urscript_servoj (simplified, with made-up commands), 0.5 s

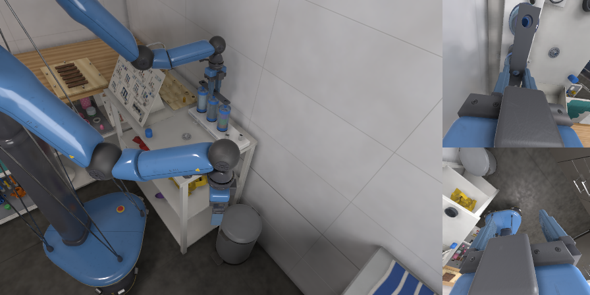R joints 9 30 85 0 -115 -9, 592 -300 266, 0 0 -100, 0 -100 0, 94. L joints 18 33 70 3 -102 -70, 606 372 210, 3 -5 -100, -80 -60 1, 29. Torso joints 841. Base. Camera 523 -698 931, 10 69 -72, 99 -4 11
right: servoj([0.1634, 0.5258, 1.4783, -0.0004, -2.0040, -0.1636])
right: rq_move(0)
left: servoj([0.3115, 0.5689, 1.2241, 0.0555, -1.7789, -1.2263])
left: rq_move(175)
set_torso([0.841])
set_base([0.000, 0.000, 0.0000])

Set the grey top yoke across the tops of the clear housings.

right: servoj([0.1636, 0.5255, 1.4792, -0.0001, -2.0048, -0.1636])
left: servoj([0.3116, 0.5660, 1.2197, 0.0558, -1.7681, -1.2266])
left: rq_move(208)
set_base([0.000, 0.000, -0.0002])
